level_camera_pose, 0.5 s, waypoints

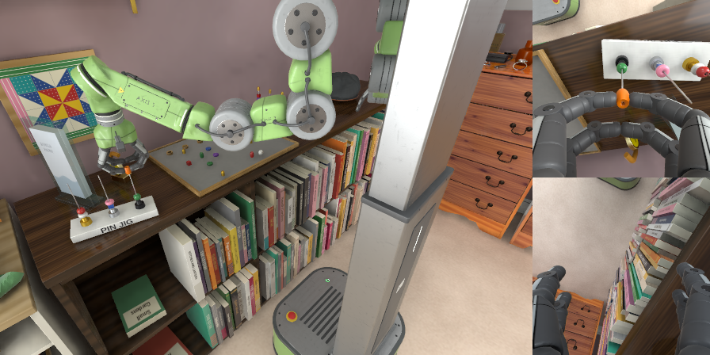R 469 463 1226, 0 100 0, -93 0 37, 126, tips 18 -74 147, 18 74 147, -18 74 147, -18 -74 147. L -391 403 673, -9 98 15, -87 0 -49, 9, tips 18 14 131, 18 -12 131, -18 -7 128, -18 7 128. Base. Camera 549, -2 55 83, 100 3 0
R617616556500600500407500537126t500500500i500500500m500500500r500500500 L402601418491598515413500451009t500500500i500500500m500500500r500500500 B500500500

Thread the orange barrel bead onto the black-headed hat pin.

L402617418491598516413500451000t500496497i500507497m500501499r500499499
